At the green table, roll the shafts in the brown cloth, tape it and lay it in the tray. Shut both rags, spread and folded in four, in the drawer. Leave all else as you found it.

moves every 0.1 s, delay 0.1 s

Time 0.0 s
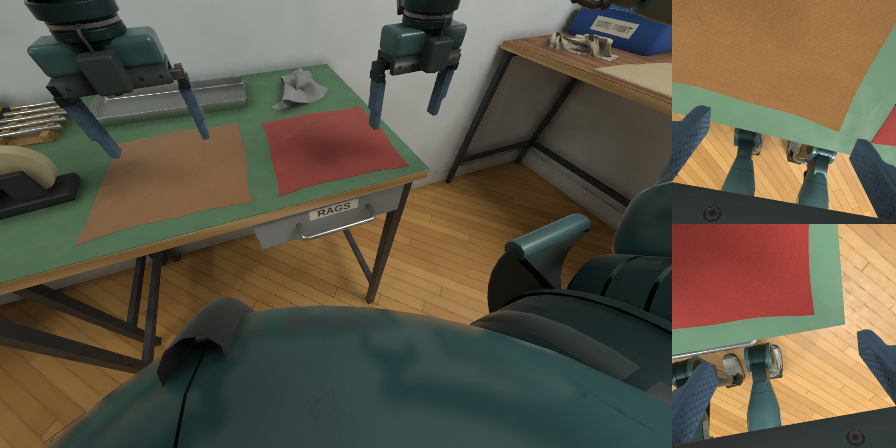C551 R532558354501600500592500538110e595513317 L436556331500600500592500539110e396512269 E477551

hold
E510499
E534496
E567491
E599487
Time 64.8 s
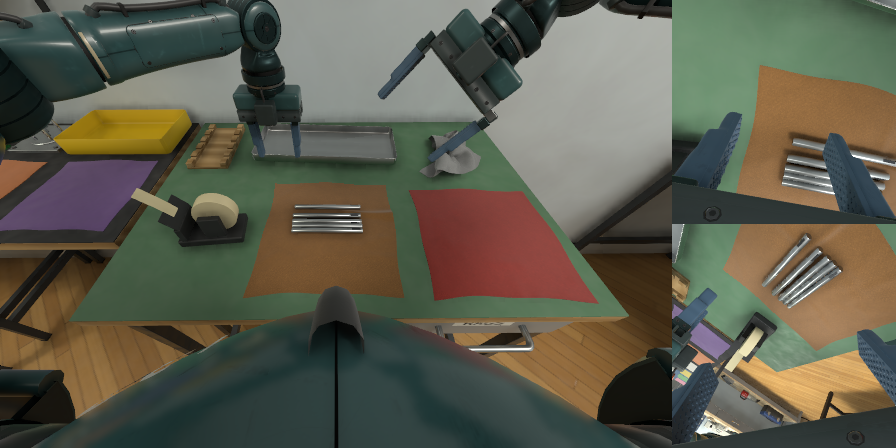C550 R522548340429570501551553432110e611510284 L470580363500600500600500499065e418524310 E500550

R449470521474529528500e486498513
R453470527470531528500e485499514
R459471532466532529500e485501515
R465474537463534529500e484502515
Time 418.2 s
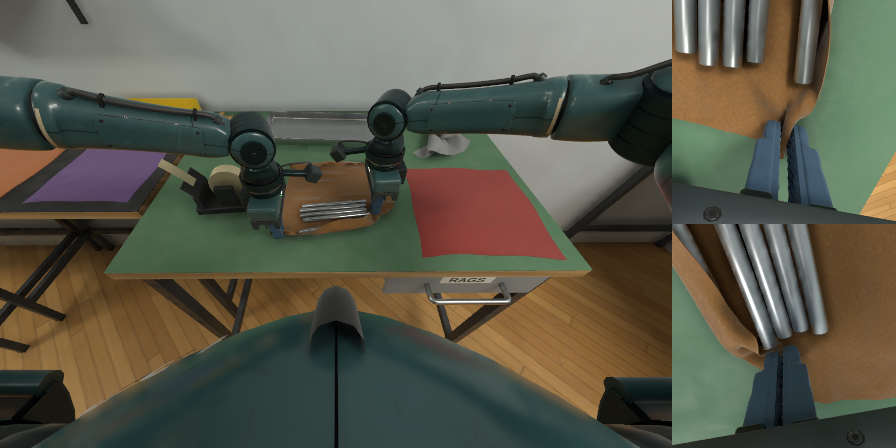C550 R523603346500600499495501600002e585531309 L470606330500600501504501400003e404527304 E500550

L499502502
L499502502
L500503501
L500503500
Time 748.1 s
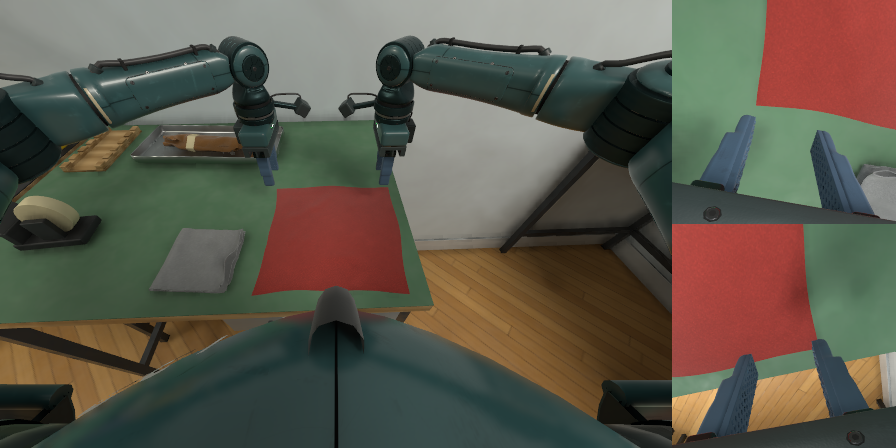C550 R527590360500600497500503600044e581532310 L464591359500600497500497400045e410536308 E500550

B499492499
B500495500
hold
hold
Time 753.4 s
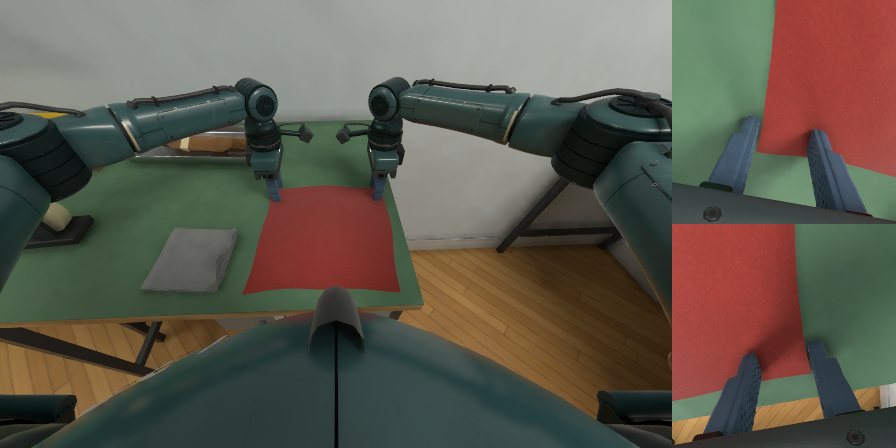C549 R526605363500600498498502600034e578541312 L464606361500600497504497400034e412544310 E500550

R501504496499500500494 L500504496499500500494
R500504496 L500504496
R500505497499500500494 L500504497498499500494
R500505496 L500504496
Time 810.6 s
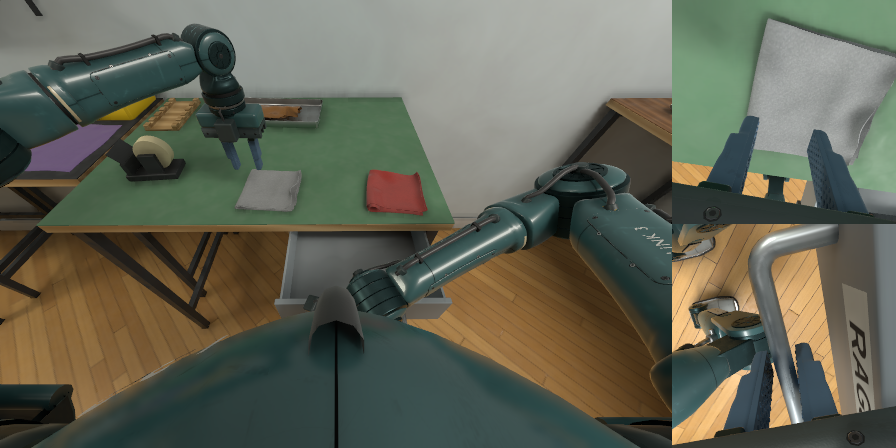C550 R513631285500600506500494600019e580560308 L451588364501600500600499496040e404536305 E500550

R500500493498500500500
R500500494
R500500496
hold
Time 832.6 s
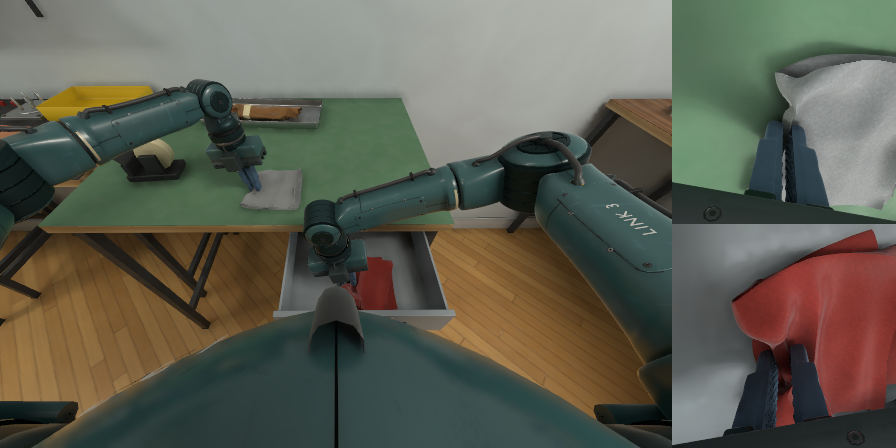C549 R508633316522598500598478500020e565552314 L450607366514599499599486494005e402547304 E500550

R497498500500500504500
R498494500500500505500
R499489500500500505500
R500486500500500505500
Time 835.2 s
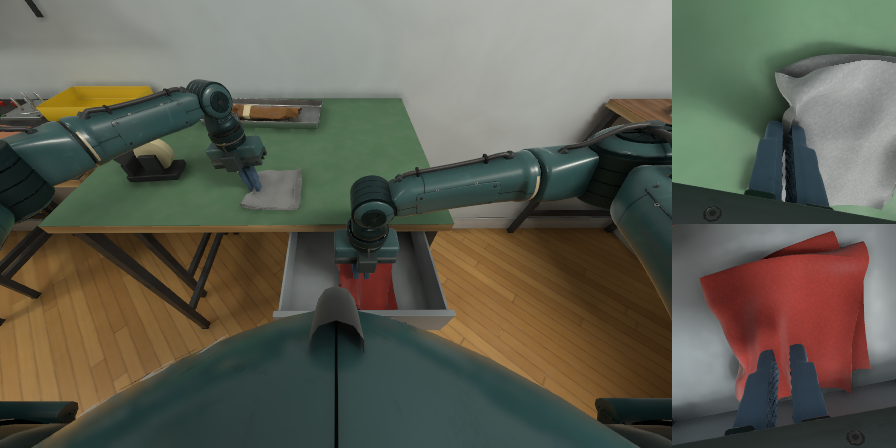C549 R512622313500600499600500499008e583548310 L450607366514599499599486494005e402547304 E500550

R485511491
R488516493500500499492
R492519496
R495520497
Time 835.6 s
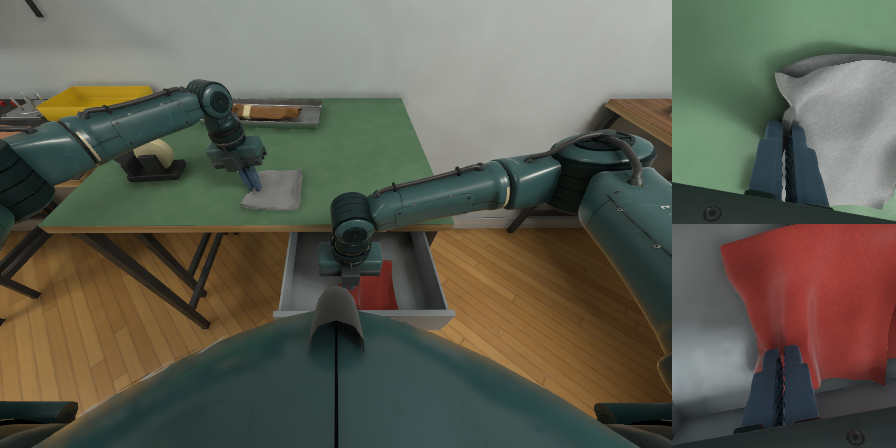C549 R506627310501600500600499500000e576552311 L450607366514599499599486494005e402547304 E500550

R498515499
R499509499
R500507500
hold
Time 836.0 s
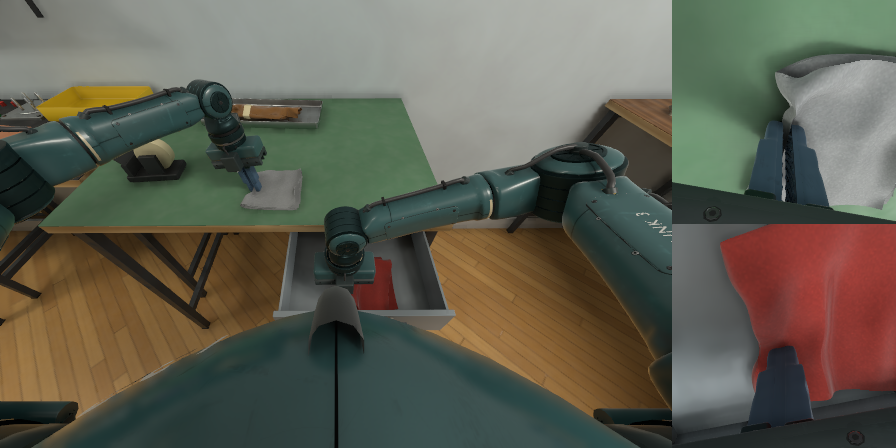C549 R505632309501600500600499500000e575555311 L450607367514599500599486494005e402547304 E500550

hold
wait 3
R500501500
R500502500
hold
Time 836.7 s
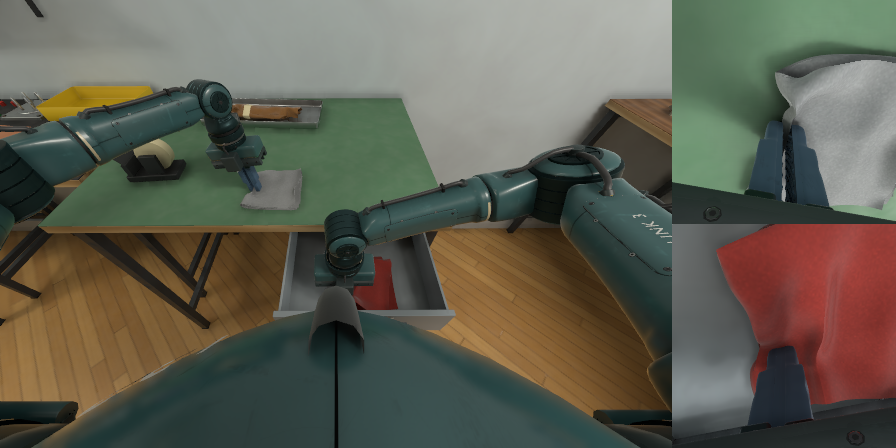C549 R505633309501600500600499499000e575555311 L450607366514599499599486494005e402547304 E500550

hold
R500502500
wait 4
R501502500500500500510
R502502500500500500507
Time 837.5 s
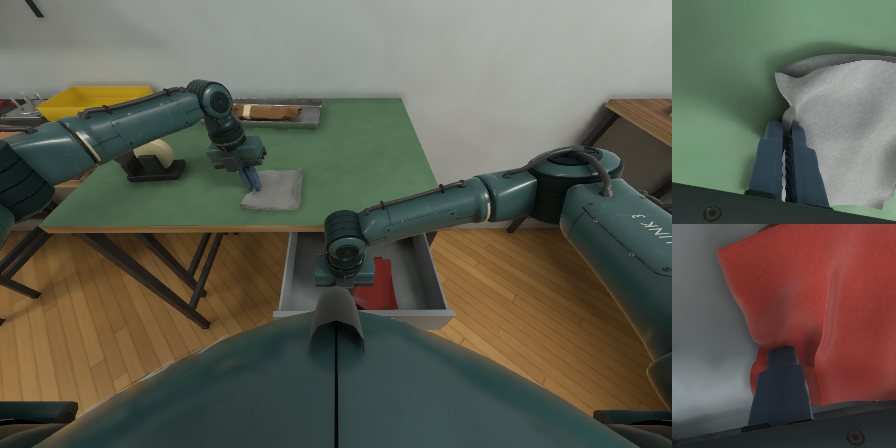C549 R505633309501600500600499499000e575555311 L450607366514599500599486494005e402547304 E500550

R503502500500500500516
R505502501
R507502501500500500521
R508502500
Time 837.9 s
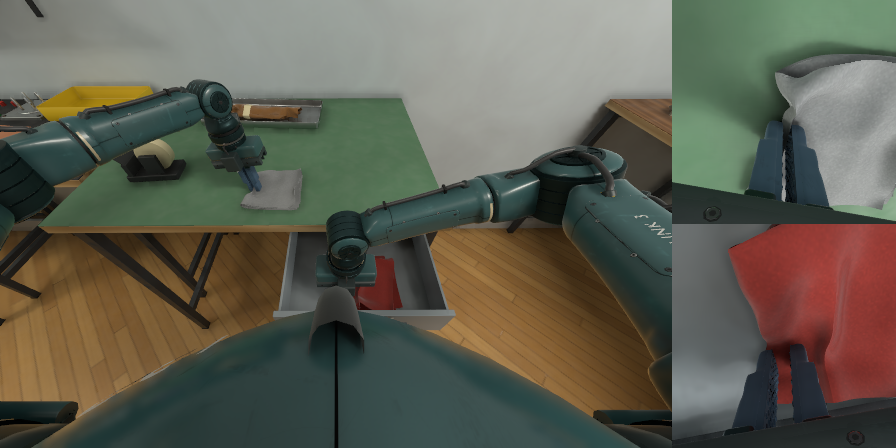C549 R506633309501600500600499499019e577555311 L450607366514599500599486494005e402547304 E500550

R508502500500500500517
R508503500
R508502500500500500517
R508502501
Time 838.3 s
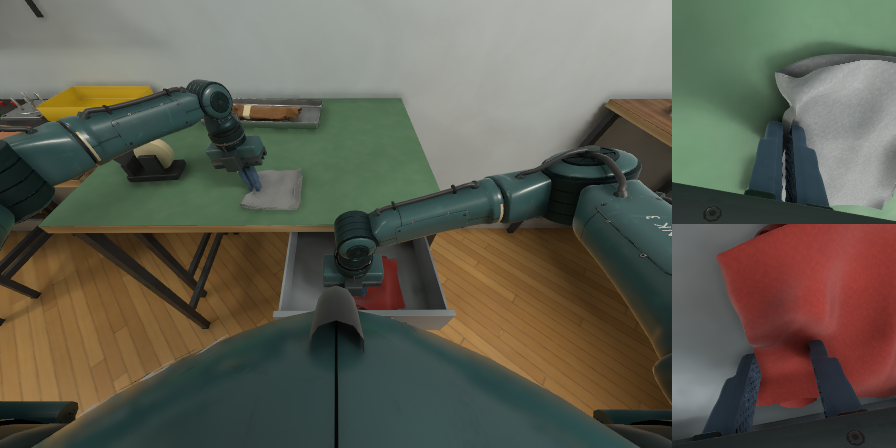C549 R510633309501600500600499500043e580555310 L450607366514599500599486494005e402547304 E500550

R507502501500500501517
R508502500
R508502500500500500517
R508502501
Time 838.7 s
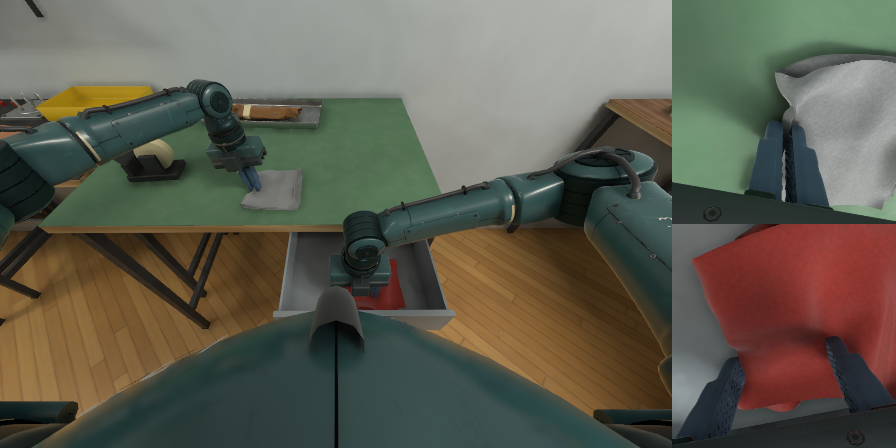C549 R513633309501600500600499500069e584554309 L450607366514599500599486494005e402547304 E500550

R507502501500500500516
R507502500
R506502500500500500508
R505502500
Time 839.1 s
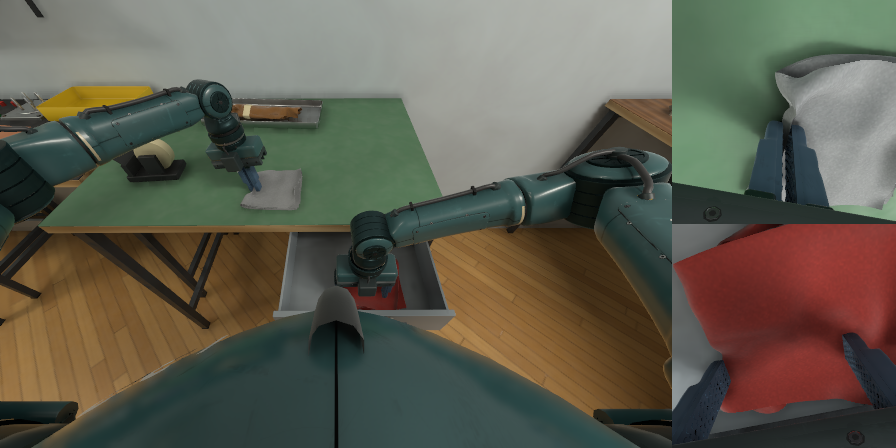C549 R516633309501600500600499500093e586554308 L450607366514599500599486494005e402547304 E500550

hold
hold
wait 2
R502502501
R503502502
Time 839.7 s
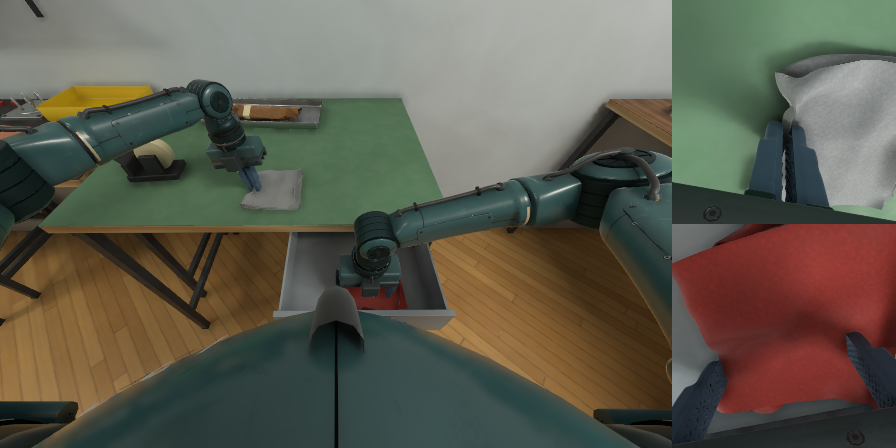C549 R517633309501600500600499500094e587554308 L450607366514599500599486494005e402547304 E500550

R505502503
R508502505
R511502506
R512502506
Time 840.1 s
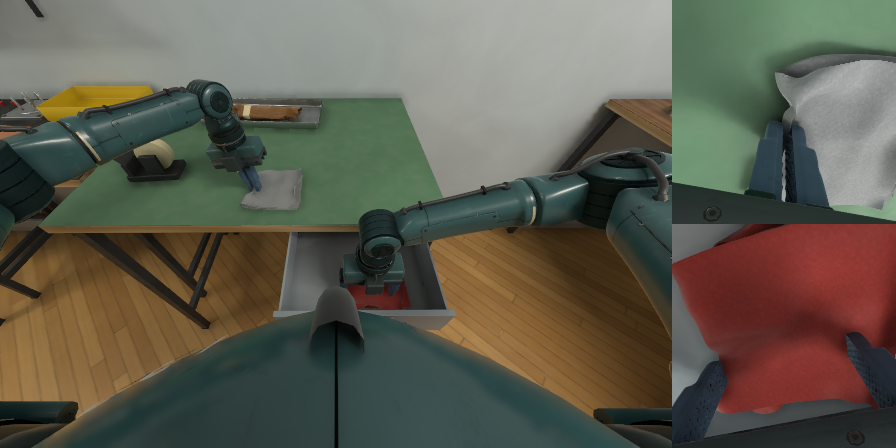C549 R520633311501600500600499500094e589554307 L450607366514599500599486494005e402547304 E500550

R512502506
R511502505
R509502505
R507502504
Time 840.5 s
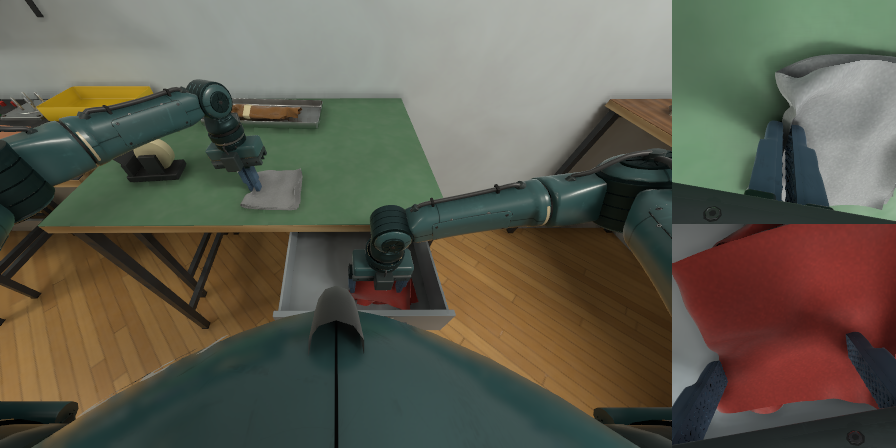C549 R524633313501600500600499500094e593553305 L450607366514599500599486494005e402547304 E500550

R504502502
hold
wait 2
R500497500
R501492500
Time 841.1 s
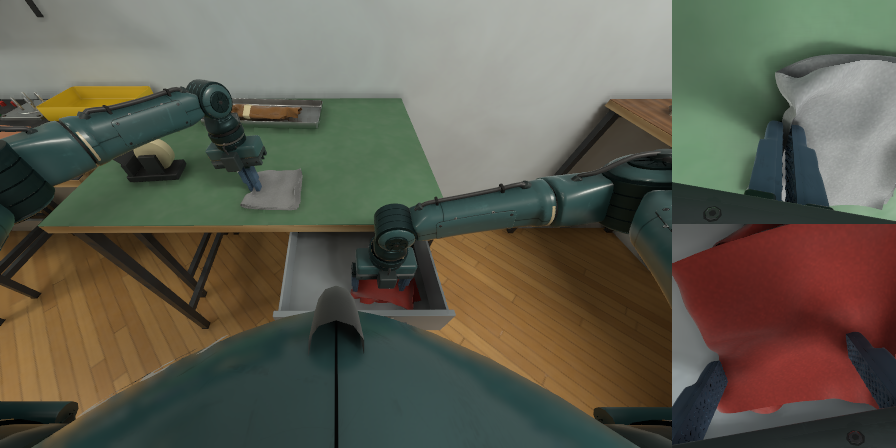C549 R525633313501600500600499500094e594552305 L450607366514599500599486494005e402547304 E500550

R501483501
R501475501500500500494
R503471500
R505471498499500500488
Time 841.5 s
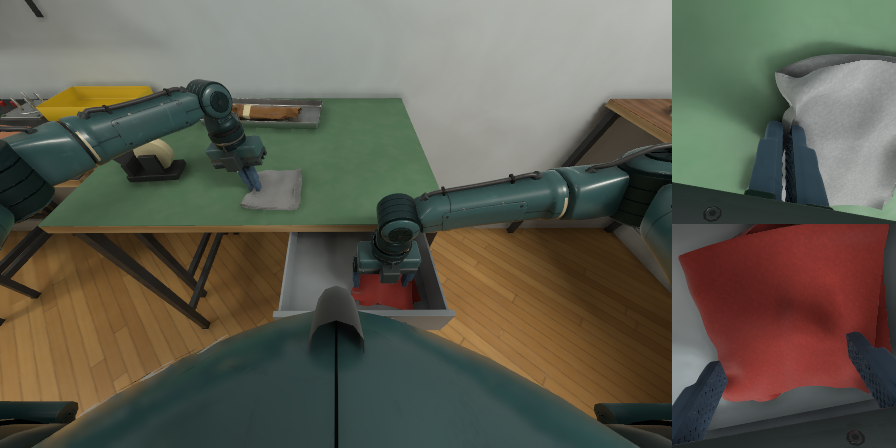C549 R525625313501600501600499499088e596548304 L450607366514599499599486494005e402547304 E500550

R508471497
R510472496500500500491e513482493
R512473495e514482492
R512473495499500500492
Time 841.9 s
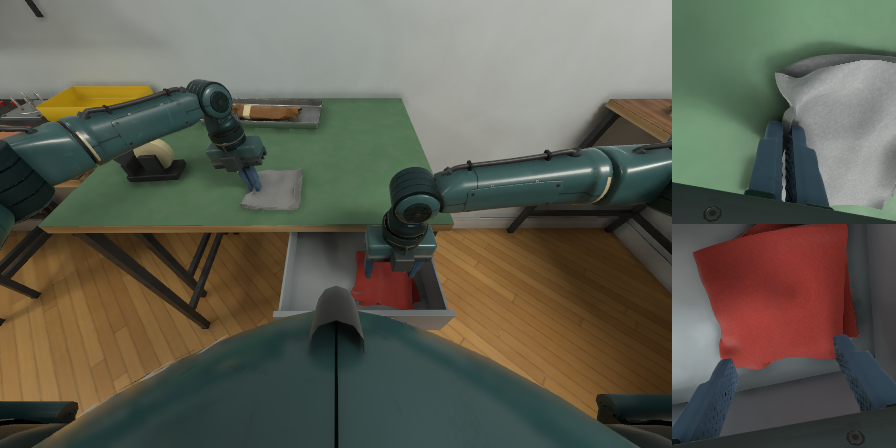C549 R529612311501600500600499499071e602541301 L450607366514599499599486494005e402547304 E500550

R511473496
R510475496499500500497
R507482497
R505489498500500500500
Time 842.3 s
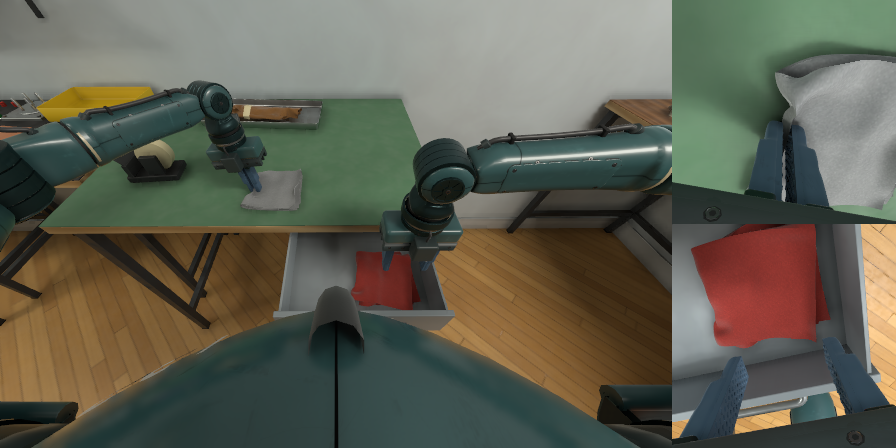C549 R533601309500600499600500499060e607536297 L450607366514599499599486494005e402547304 E500550

R502495500
hold
hold
hold
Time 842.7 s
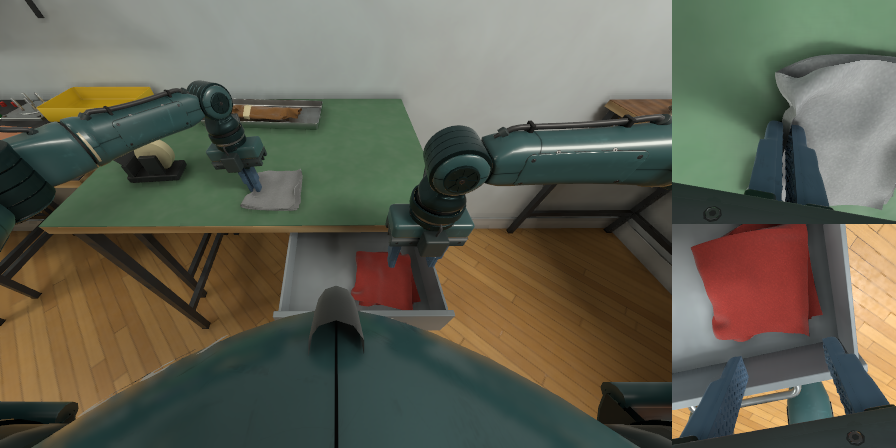C549 R534599309500600500600500499060e607535296 L450607366514599499599486494005e402547304 E500550

hold
R504499500 L500503499
R509496500 L500502499
R516493499 L501500499
R522490499 L501497499
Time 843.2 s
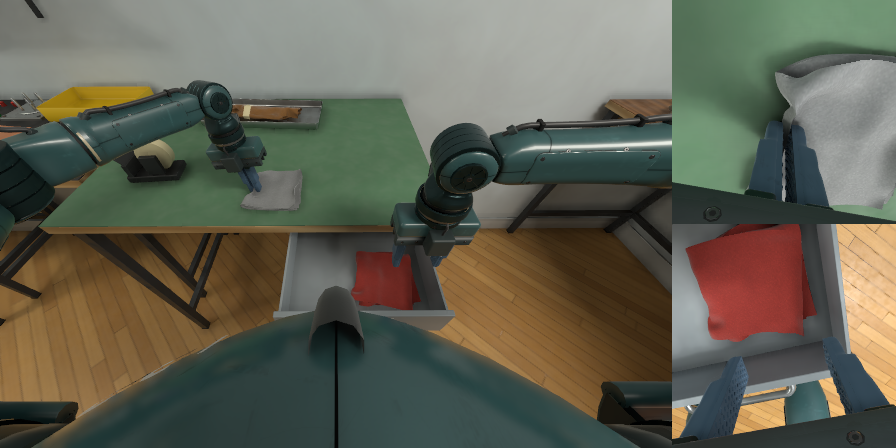C550 R538598309500600500600500499060e611535293 L450607366514599499599486494004e402547304 E500550

R525489500 L502495500500500500495
R526488499 L502494500
R528490498 L503493500
R529491499 L503493500
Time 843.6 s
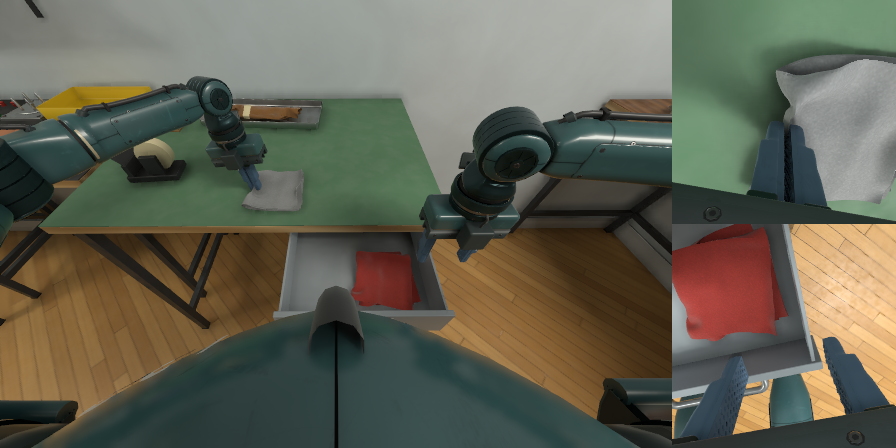C550 R550593308500600500600500499060e620534282 L451605366514599499599486494003e402546304 E500550

R528492499 L504493500
R528493499 L503494500
R529493498 L504494500
R529493498 L504494500
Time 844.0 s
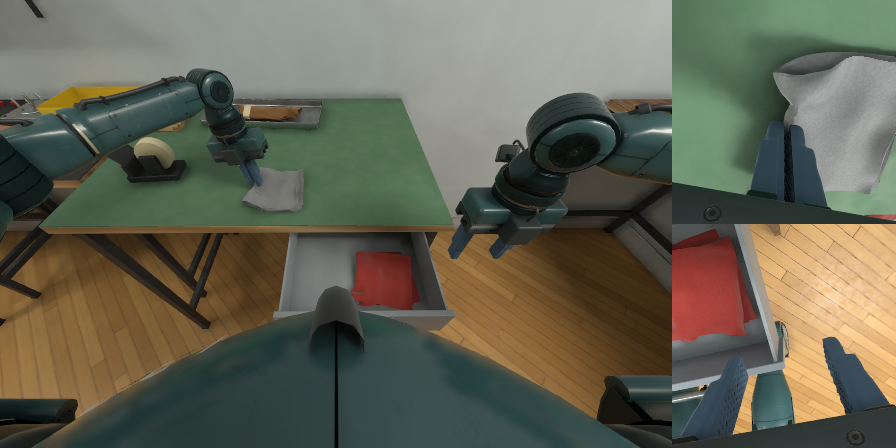C550 R562589307500600500600500499060e627535270 L452602366514599499599486494003e403545304 E500550

R528494498 L504494500
R526494499 L504495500
R519495499 L503496499
R512497500 L501497499
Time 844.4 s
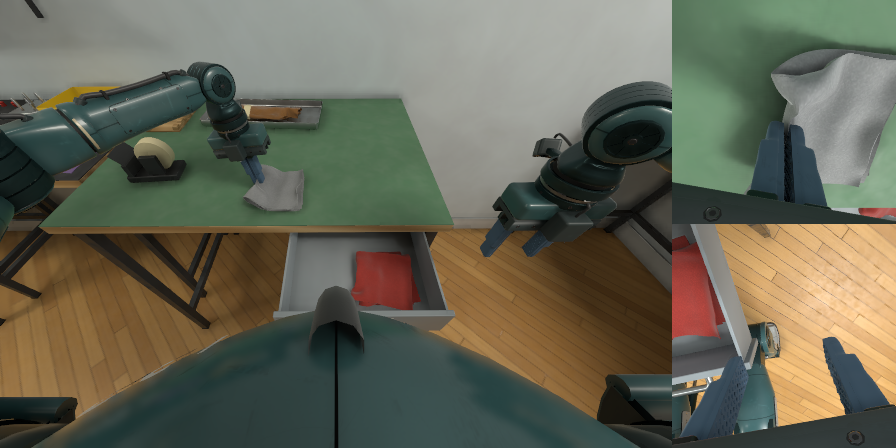C550 R573587307500600500600500499060e631536260 L454599366514599499599486494003e403544305 E500550

R506499500 L500499500
hold
hold
L500500500
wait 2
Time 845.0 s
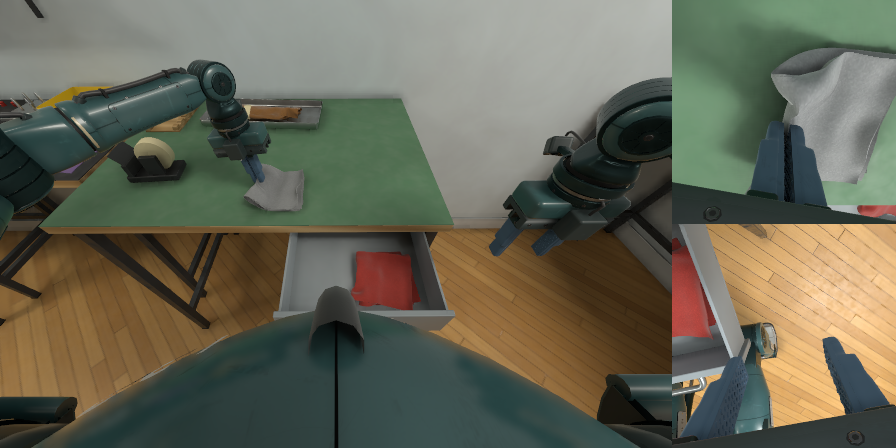C550 R574587307500600500600500499060e631536259 L454599366514599499599486494003e403544305 E500550

hold
L502497500
L505494500
L509488499499500499500
L513484499499499499500
L515481499
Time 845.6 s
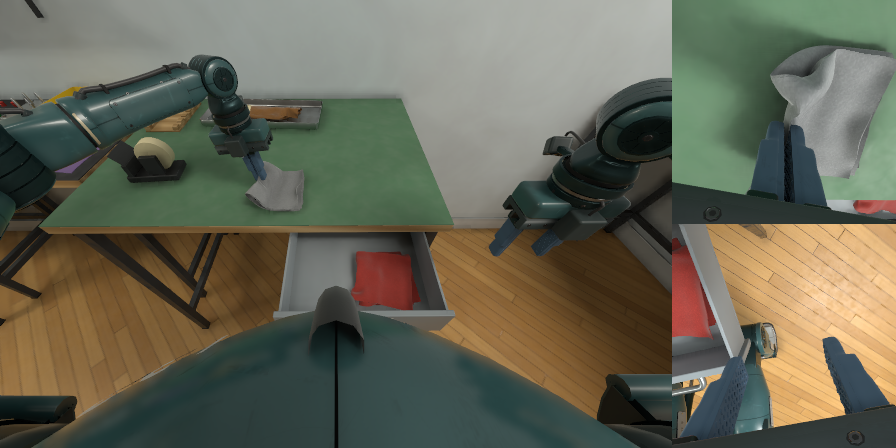C550 R574587307500600500600500499060e631536259 L457595366515599499599485494003e405542306 E500550

L515480499
L515480499500499499500
L515480498
L515479496500499499500
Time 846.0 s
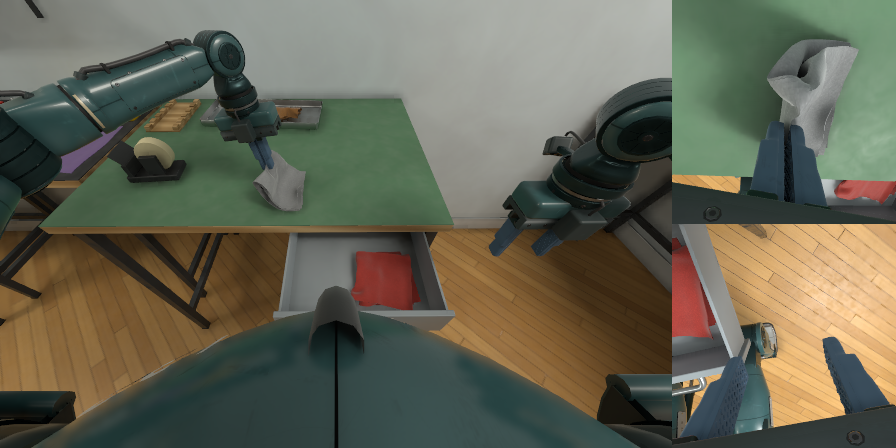C550 R574587307500600500600500499060e631536259 L463587365516599499599484496003e409539308 E500550

L515480495
L514480495500500499500
L515481494500499499500e506488502
L515482492
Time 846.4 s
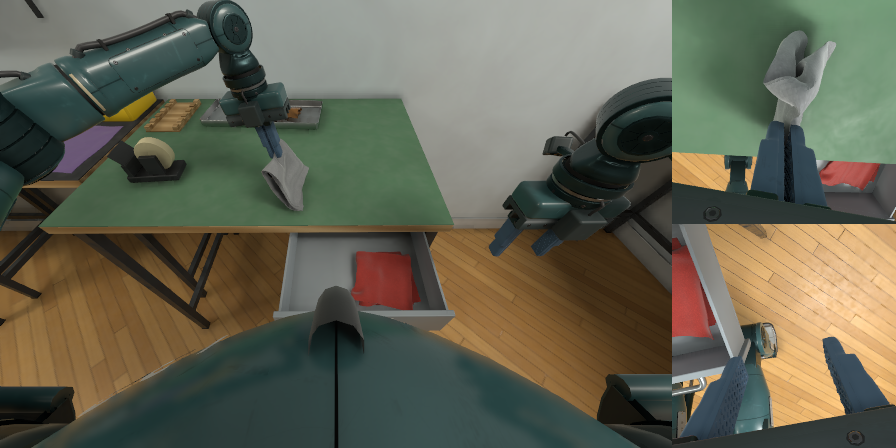C550 R574587307500600500600500499060e631536259 L470578363517599499599483496003e411535309 E500550

L516484490
L517488487
L517492484
L517494483500499499500
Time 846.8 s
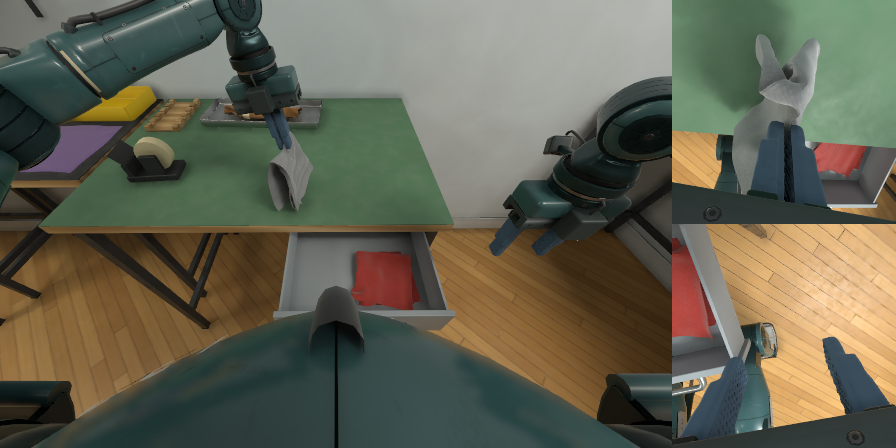C550 R574586307500600500600500499060e631536259 L477572358517599499599483497003e413532309 E500550

L517496482
L517498482
L517498482
L517498482
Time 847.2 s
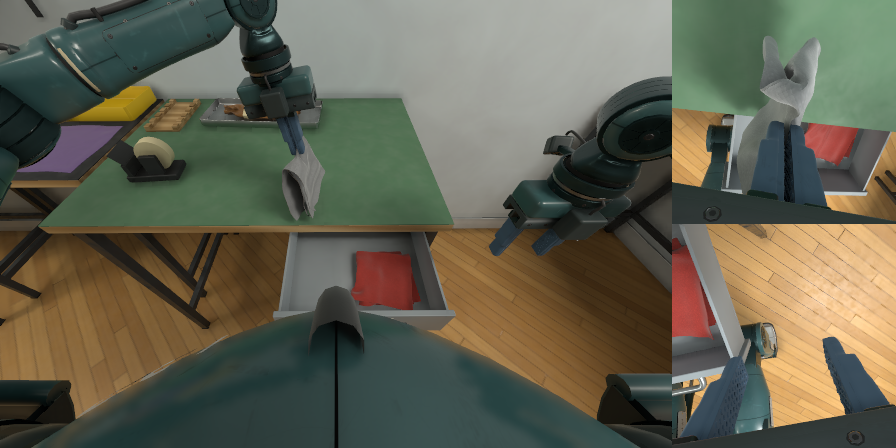C550 R574586307500600500600500499060e631536259 L484570351518598500598482498003e414531310 E500550

L517498481
L516499481499499500500e505494501
Re500497500 L516499481e505495501
L515501480
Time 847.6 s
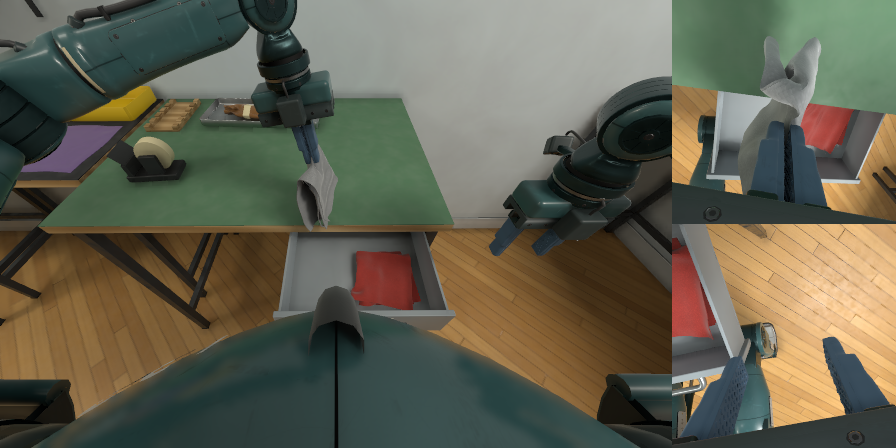C550 R574586307500600500600500499060e631536259 L491569342518598499598482499003e416529310 E500550

L515503480500500500500
L514505480
L513505479
L512506479
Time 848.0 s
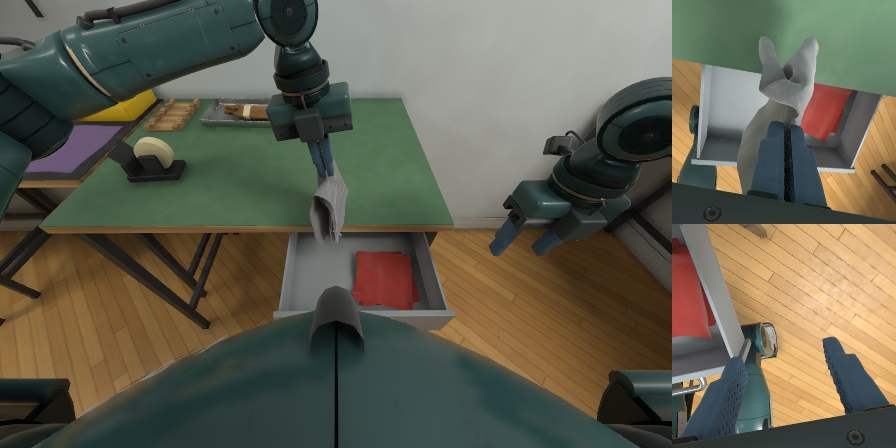C550 R574586307500600500600500499060e631536259 L498571334518598499598482499003e418530311 E500550

L512506479
L512506479500499500500
L512506479
L511506480
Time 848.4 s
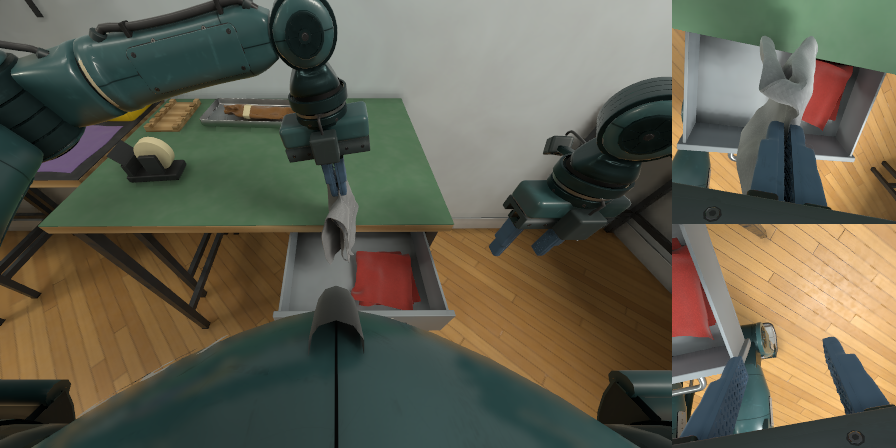C550 R574586307500600500600500499060e631536259 L503573324518598500598482500003e421531312 E500550

L511505482
L509504486
L505503491e503496500
L502501495e502497500
